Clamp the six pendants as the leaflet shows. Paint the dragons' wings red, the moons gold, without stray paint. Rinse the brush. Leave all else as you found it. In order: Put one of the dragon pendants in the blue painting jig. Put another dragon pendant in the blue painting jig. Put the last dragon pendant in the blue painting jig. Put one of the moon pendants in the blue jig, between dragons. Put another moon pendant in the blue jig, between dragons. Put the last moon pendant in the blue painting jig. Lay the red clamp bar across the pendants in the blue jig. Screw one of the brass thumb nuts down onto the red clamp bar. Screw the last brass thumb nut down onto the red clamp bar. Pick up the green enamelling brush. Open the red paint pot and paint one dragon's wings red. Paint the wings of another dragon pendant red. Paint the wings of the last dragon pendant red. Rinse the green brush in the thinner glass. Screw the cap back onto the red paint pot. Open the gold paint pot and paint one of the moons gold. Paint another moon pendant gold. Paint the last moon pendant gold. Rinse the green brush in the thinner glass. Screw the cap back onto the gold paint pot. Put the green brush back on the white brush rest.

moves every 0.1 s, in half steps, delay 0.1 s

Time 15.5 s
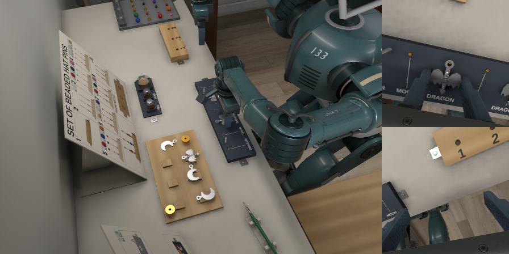C551 R503680510500600500491500600110e540641572 L521705427500600501473500596044e543635357

hold
hold
L500500500499500502507
hold
hold
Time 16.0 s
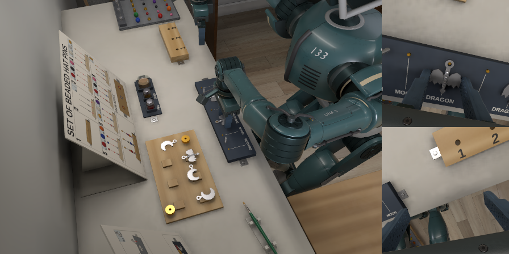C551 R503680510500600500491500600110e540641572 L521705427500600500473500596049e543635357

hold
L495478494
L491440489
L474430469
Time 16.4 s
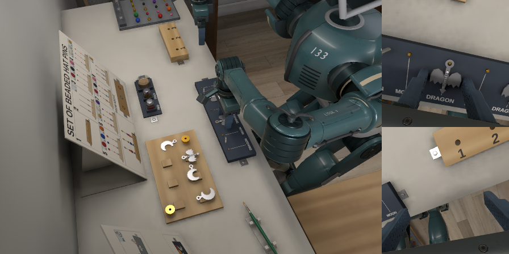C551 R503680510500600500491500600110e540641572 L520704427500600500473500596051e543635357

L453456441498500499500e524486470
L437484420e523502465
L433498414e521510465
L433500414e518514470
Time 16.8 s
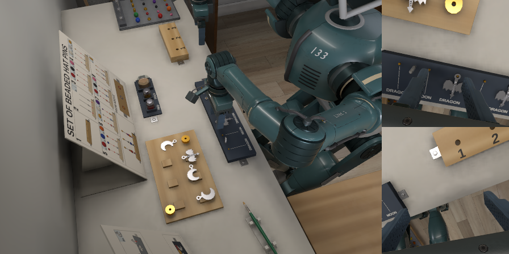C551 R503680510500600500491500600110e540641572 L512694416500600500473500596051e548631351

L432500416e513514477
L440512425e509514484
L454530440e501522490
L470534463e497522495
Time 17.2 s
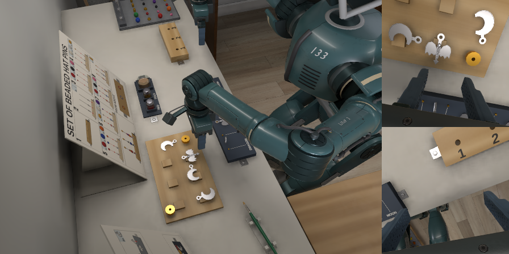C551 R503680510500600500491500600110e540641572 L498695398500600500473500596051e551635346

L486520483
hold
hold
hold
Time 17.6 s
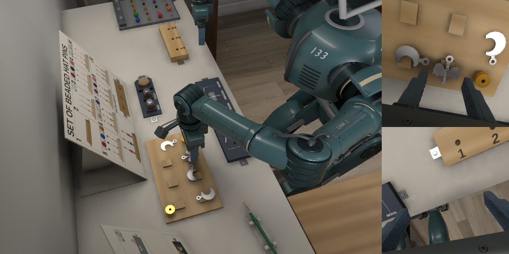C551 R503680510500600500491500600110e540641572 L494699394500600500473500596051e551638345

L505510504
L511522505500498500500
L509530505
L504530501
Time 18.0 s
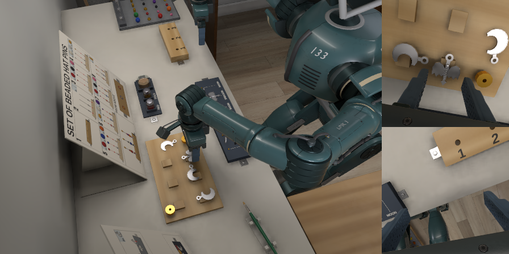C551 R503680510500600500491500600110e540641572 L495701394500600500472500596051e551638345

L502520501
L500508500
hold
L500500500500500500489
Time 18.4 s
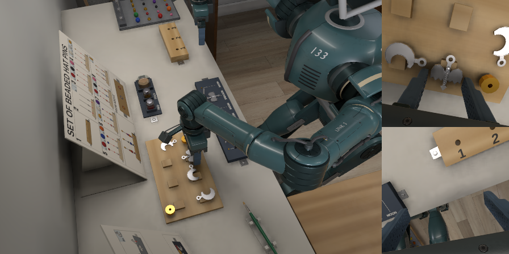C551 R503680510500600500491500600110e540641572 L496706394500600500472500596051e551640345

hold
hold
hold
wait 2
L504462501
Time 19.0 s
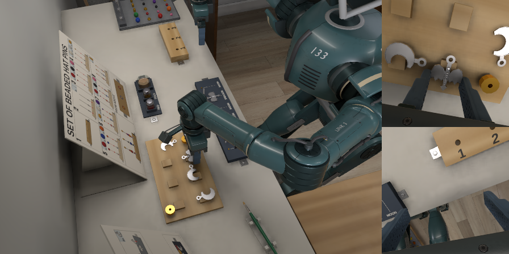C551 R503680510500600500491500600110e540641572 L496706394500600500472500596043e551640345

L516428503
L546434508
L575468515e533474475
L591490518e536482471
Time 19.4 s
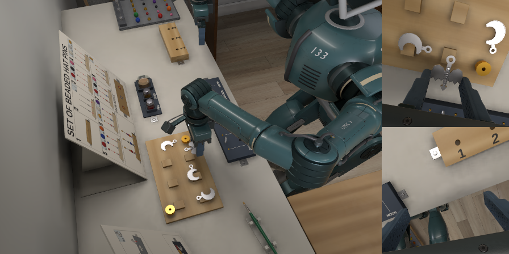C551 R503680510500600500491500600110e540641572 L500695395499600500472500596043e554636343

L595498519e534488473
L595502519e531494476
L589506517e527496479
L567528515501502498500e515506486
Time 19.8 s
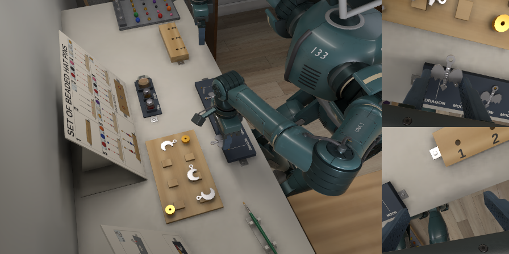C551 R503680510500600500491500600110e540641572 L520694399499600500472500596043e561633337

L541544509
L520536504
hold
hold
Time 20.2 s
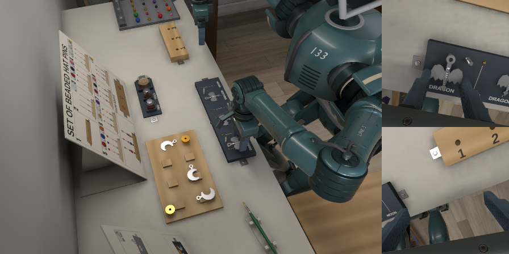C551 R503680510500600500491500600110e540641572 L530701401500600500473500596043e563635335

hold
L500512500
L499522502
L499524502
L500520500
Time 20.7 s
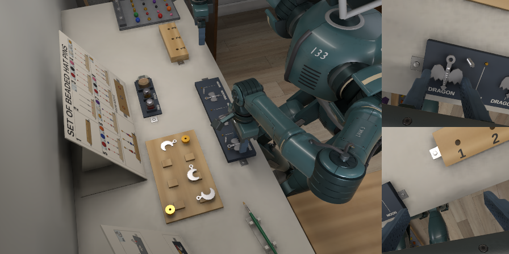C551 R503680510500600500491500600110e540641572 L530703401500600500473500596043e562636335

L500512500
hold
hold
L500502500500500500510
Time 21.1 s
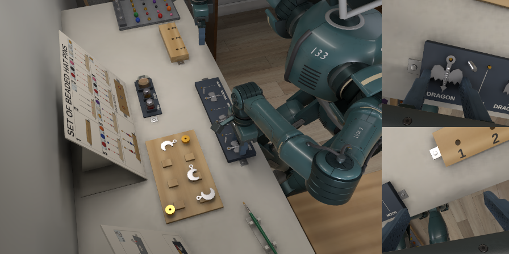C551 R503680510500600500491500600110e540641572 L530705402500600500473500596043e562637335

L500502500500500500508
hold
hold
L497480497
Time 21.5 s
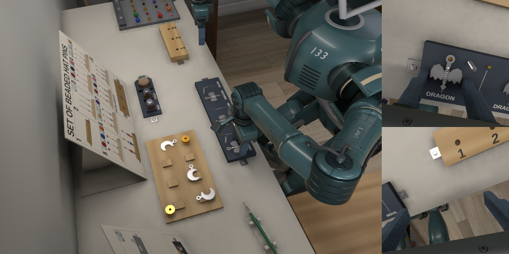C551 R503680510500600500491500600110e540641572 L530705402500600500473500596051e562637335

L490440493
L467428479500500500504
L439454462500500500500
L418484447500500500504e500500500
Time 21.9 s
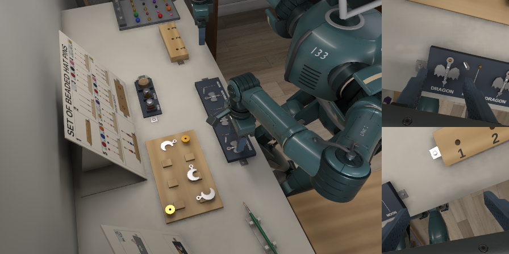C551 R503680510500600500491500600110e540641572 L525695399500600500473500596055e564634335

L411498443500502500500e492504504
L408500444500502500503
L408502444
L419512450
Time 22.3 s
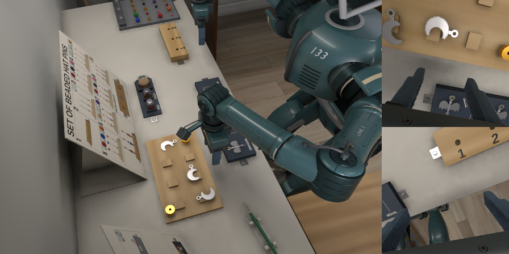C551 R503680510500600500491500600110e540641572 L506694387501600501474499596061e562635336

L437530459497502501500
L460536475
hold
L496506499
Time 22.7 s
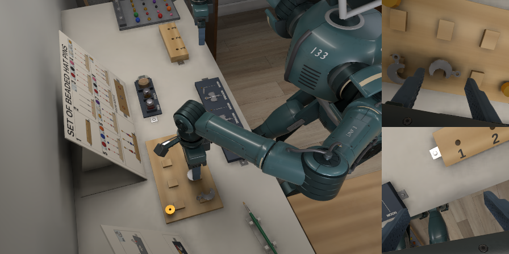C551 R503680510500600500491500600110e540641572 L495699379501600500475500597061e557639338

hold
L500500500
L500512500
L500536500502496501500
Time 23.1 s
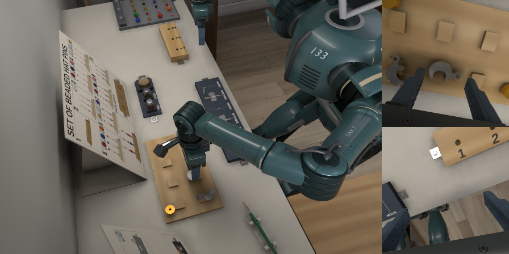C551 R503680510500600500491500600110e540641572 L495699379500600500475500597061e557639339

L502544501
L502526501
hold
hold
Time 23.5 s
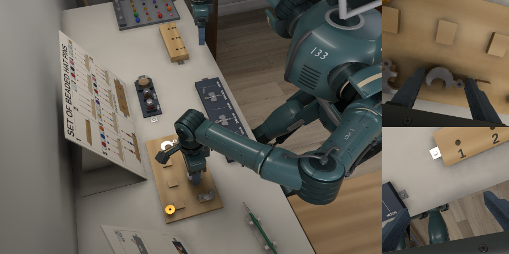C551 R503680510500600500491500600110e540641572 L495706379500600500473500596061e557642338

L500500500500500500491
hold
hold
hold
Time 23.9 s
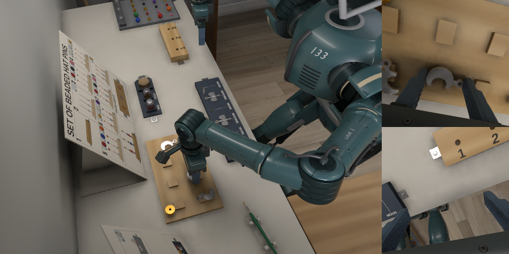C551 R503680510500600500491500600110e540641572 L495706379500600500473500596053e557642338

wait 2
L505460506500492500500e503474503
L512424514500480500500
L530434537499452502500
L549470557500424500500
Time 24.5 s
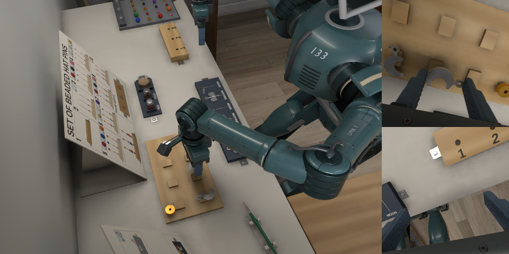C551 R503680510500600500491500600110e540641572 L497696382500600500463499593053e558638338

L558492568500410500500
L560496571500406500500e498472512
L561500573503404499500e495470517
L559500573503404499500e492470520
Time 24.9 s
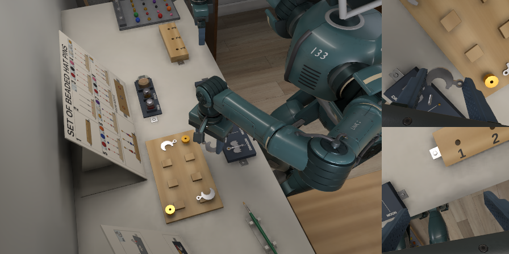C551 R503680510500600500491500600110e540641572 L509694396499600499414500551053e558632340

L560502571502404501500e488472526
L558506568502408501500e484474531
L545528552503430499500e482488526
L528546532501454498500
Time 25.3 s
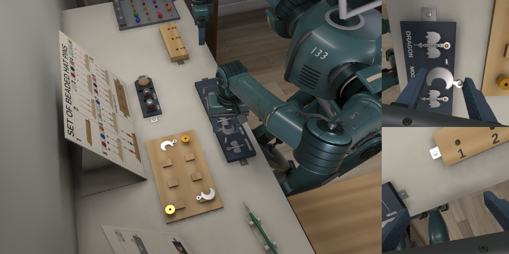C551 R503680510500600500491500600110e540641572 L521695411499600500401499487053e556626345

L514536515501478498500
hold
hold
L498500499
hold
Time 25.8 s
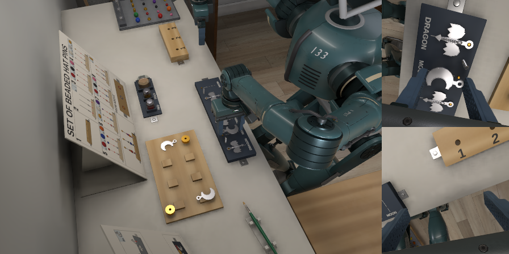C551 R503680510500600500491500600110e540641572 L524701414500600500404500473053e553626348

hold
L500510500500498500500
L499520502
L499524502
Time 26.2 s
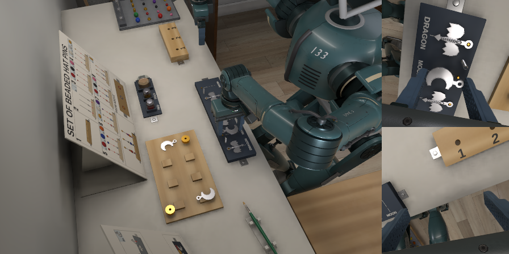C551 R503680510500600500491500600110e540641572 L524702414500600500404500472053e553627348

L500518500
L500510500
L500504500
hold
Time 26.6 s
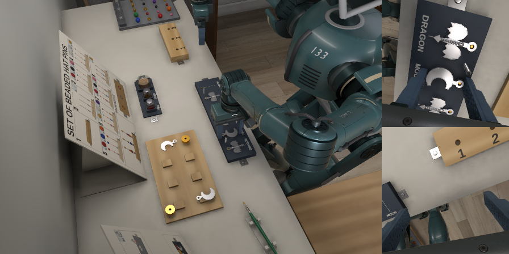C551 R503680510500600500491500600110e540641572 L524705414500600500404500472053e552629348

hold
L500502500499500502507
hold
hold
hold
